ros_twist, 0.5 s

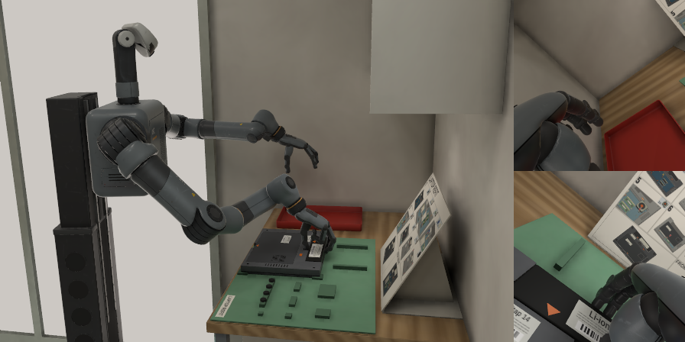R 598 41 37, 0 1 -100, 98 -20 0, 44, tips 16 16 124, 26 76 125, 6 76 125, -14 43 56. L 573 400 214, 18 6 -98, -98 1 -18, 85, tips 17 4 124, 28 -97 125, 6 -98 125, -17 -97 121. Base. Camera 452 -1560 666, -2 97 -23, 100 2 -3

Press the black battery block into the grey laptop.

right_twist: {linear: {x: 0.001, y: 0.000, z: 0.031}, angular: {x: 0.00, y: 0.00, z: 0.00}}
right_gripper: {position: 0.058}
right_thumb: {thumb_x: 0.000, thumb_y: -0.015, thumb_z: -0.002}
right_index: {index_x: 0.001, index_y: 0.014, index_z: 0.000}
right_middle: {middle_x: 0.000, middle_y: 0.014, middle_z: 0.001}
right_ring: {ring_x: 0.000, ring_y: -0.003, ring_z: 0.011}
left_twist: {linear: {x: 0.000, y: 0.000, z: 0.000}, angular: {x: 0.00, y: 0.00, z: 0.00}}
left_gripper: {position: 0.085}
left_thumb: {thumb_x: 0.000, thumb_y: 0.000, thumb_z: 0.000}
left_index: {index_x: 0.000, index_y: 0.000, index_z: 0.000}
left_middle: {middle_x: 0.000, middle_y: 0.000, middle_z: 0.000}
left_ring: {ring_x: 0.000, ring_y: 0.000, ring_z: 0.000}
cmd_vel: {linear: {x: 0.000, y: 0.000}, angular: {z: 0.000}}
